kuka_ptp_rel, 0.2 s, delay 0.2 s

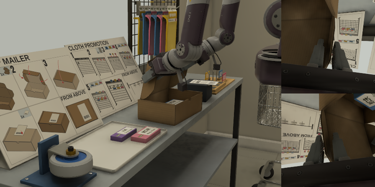R joints 5 11 60 101 -40 -49 -3, 483 -115 159, 70 43 -57, -59 80 -13, 23. L joints 2 10 66 95 -31 -50 1, 502 117 158, 77 -36 -53, 47 88 8, 22. Torso joints 752. Base. Camera -54 1307 415, 43 -87 -23, -90 -44 0

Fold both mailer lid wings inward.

R: PTP_REL {A1 0.10, A2 0.09, A3 -0.01, A4 -0.01, A5 -0.18, A6 -0.05, A7 0.09}
R: GRIP(17.5)
L: PTP_REL {A1 -0.02, A2 -0.01, A3 0.01, A4 -0.01, A5 0.07, A6 -0.05, A7 -0.09}
L: GRIP(15.9)
